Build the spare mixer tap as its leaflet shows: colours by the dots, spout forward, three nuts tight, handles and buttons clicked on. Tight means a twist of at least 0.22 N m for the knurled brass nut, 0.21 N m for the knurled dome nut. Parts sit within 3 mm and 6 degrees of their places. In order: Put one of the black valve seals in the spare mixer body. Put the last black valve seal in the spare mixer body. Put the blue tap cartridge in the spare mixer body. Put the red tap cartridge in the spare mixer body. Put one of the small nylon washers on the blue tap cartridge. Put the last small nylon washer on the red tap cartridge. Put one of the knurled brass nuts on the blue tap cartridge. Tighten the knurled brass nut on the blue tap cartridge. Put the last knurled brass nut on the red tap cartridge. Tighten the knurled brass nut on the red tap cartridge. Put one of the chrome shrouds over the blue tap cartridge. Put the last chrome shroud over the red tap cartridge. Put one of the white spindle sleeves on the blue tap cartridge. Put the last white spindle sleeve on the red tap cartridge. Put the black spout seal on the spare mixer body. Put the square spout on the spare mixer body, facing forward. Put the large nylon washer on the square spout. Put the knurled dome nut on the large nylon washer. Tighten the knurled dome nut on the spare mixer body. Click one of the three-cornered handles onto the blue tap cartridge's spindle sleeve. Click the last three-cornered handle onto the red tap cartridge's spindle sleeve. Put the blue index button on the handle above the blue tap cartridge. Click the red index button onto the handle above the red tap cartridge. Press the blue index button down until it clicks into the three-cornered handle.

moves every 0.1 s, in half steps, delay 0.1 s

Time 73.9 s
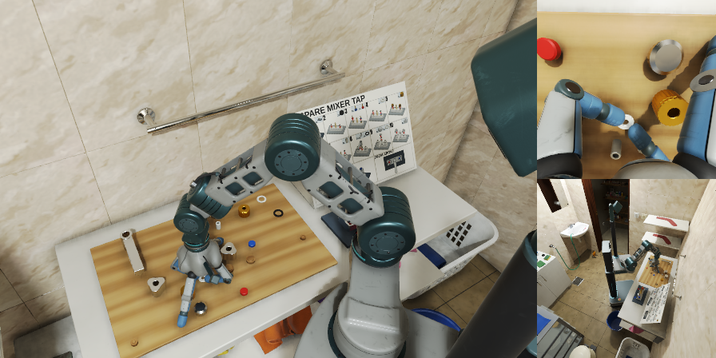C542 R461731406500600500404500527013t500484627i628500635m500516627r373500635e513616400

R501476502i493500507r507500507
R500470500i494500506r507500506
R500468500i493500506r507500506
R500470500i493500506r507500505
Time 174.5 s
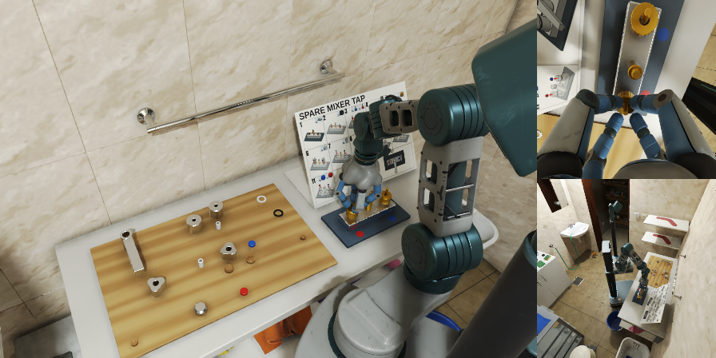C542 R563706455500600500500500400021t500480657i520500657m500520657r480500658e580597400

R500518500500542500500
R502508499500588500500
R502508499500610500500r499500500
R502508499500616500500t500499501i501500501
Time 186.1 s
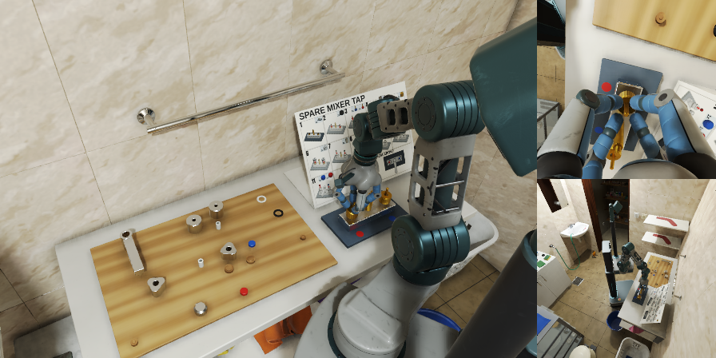C542 R563706455500600500492500600022t500479658i520500657m500520657r480500657e578596401

R500500500500388500500
R500500500500388500500
R500500500500388500500
R499500498500386500500
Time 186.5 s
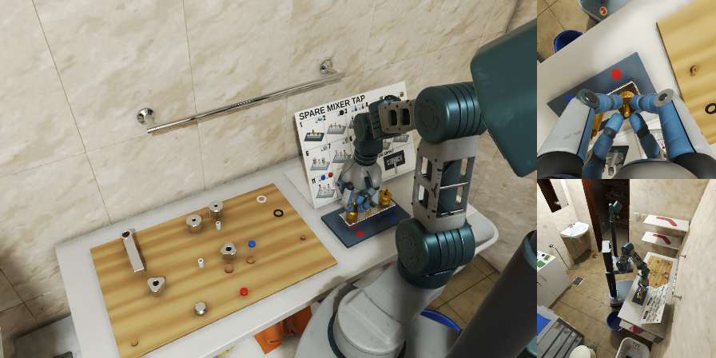C542 R563706455500600500421500561022t500479658i520500657m500520657r480500657e579596401

R499500498500386500500
R500500500500388500500
R500500500500388500500
R500500500500388500500
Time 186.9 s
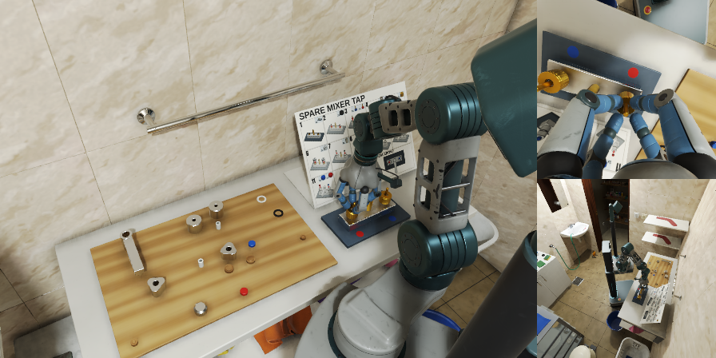C542 R563706455500600500402500483022t500479658i520500657m500520657r480500657e579597401

R500500500502386499500e508506497
R500500500502386499500
R500500500500388500500
R498500501500388500500
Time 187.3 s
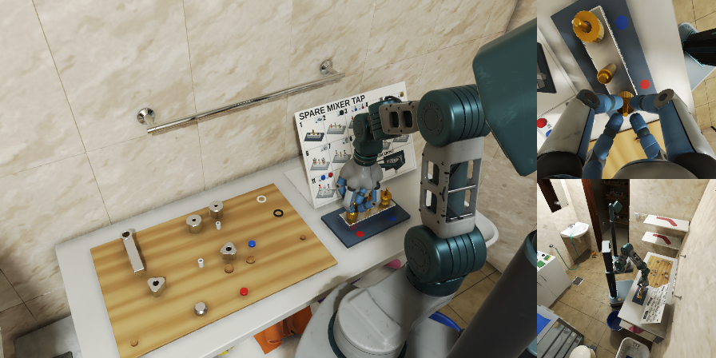C542 R563706455500600500447500415022t500479658i520500657m500520657r480500657e580597400

R500502500500394500500
R502512499500434500500
R500522500500484500500
R500518500500542500500
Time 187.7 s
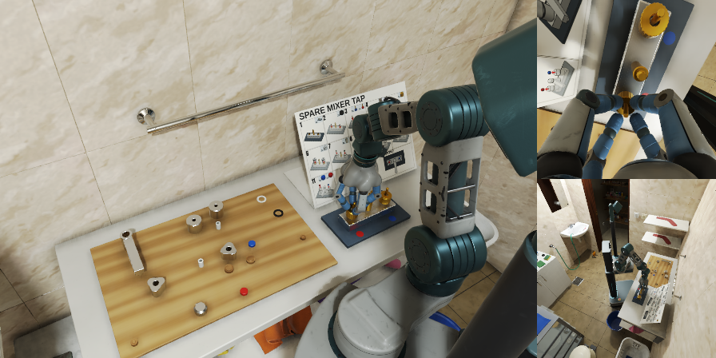C542 R563708455500600500504500400022t500480658i520500657m500520657r480500657e580598401

R500508500500588500500i500500501
R500508500500610500500
R502508499500616500500e501504502
R500508497500616500500i499500500m500499500
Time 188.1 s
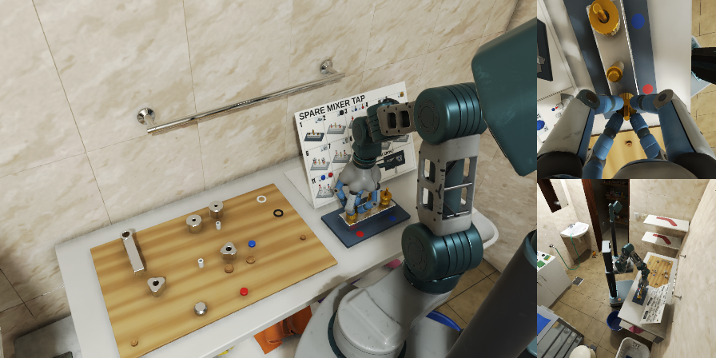C542 R563709455500600501445500416021t500481657i520500658m500520657r480500657e579598402

R502508499498616501500
R500508500498616501500
R502506499498616501500
R502506499498616501500r500500501
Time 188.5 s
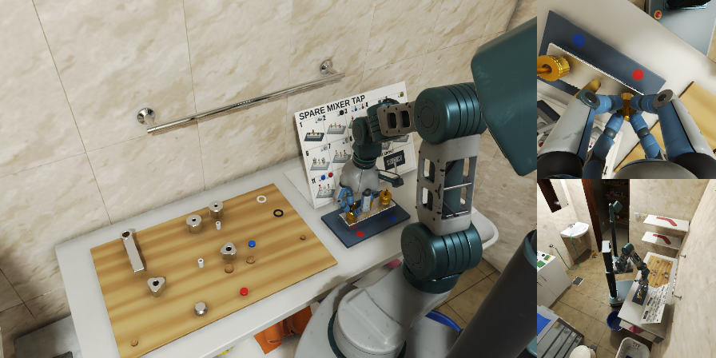C542 R563709455500600501401500484021t500480657i520500657m500520658r480500657e579597402

R502508499497616500500
R502508499497614500500
R500506497500614500500e498502501
R500506497500616500500t500498501
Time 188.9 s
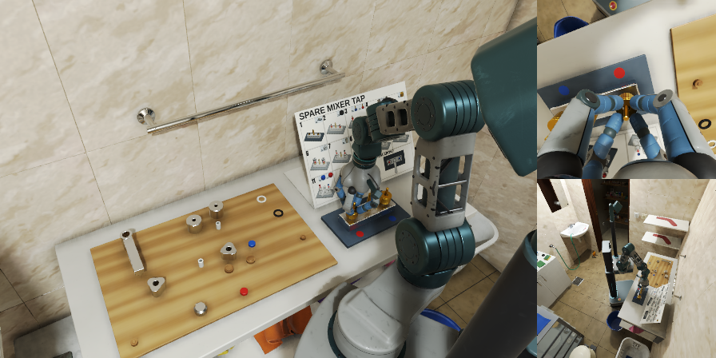C542 R563709455500600500422500562021t500481657i520500658m500520658r480500658e578597403

R502506499498616501500
R502508499498616501500
R500506497500616500500
R500506497500616500500m500498500
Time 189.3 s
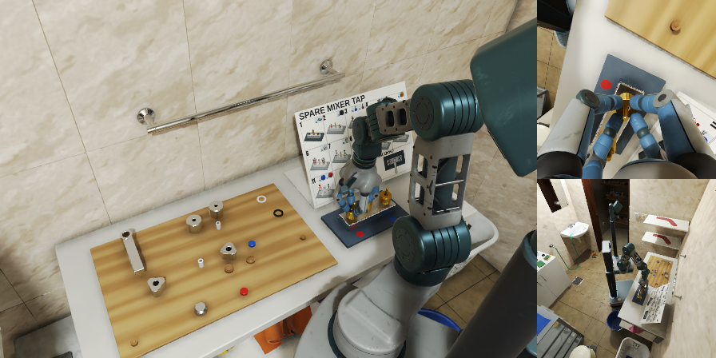C542 R563709455500600501494499600022t500480658i520500658m500520658r480500658e577596403

R500506497498614501500e499500506
R500506497498614501500
R500506497498616501500m500499499
R500506497497616500500r500500499
